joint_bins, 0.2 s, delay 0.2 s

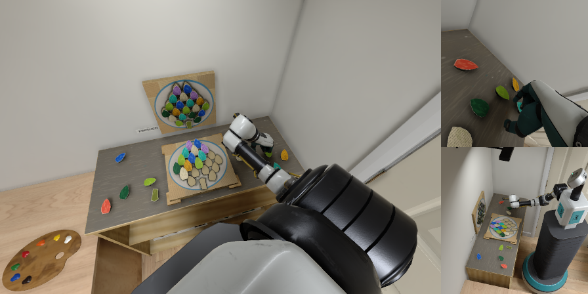R joints 3 29 88 -6 -110 102, 305 -515 79, -12 2 -99, -38 -93 3, 26, tips 15 18 125, 15 76 125, 7 44 74, -10 40 66, -21 39 59. Torso joints 451. Base. Head -40 52. Camera 48 -54 746, 47 -39 -79, -64 -77 0

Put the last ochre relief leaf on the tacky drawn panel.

109 148 119 148 154 148 71 128 128 128 128 128 128 128 128 128 128 128 128 128 128 128 128 128 128 128 128 128
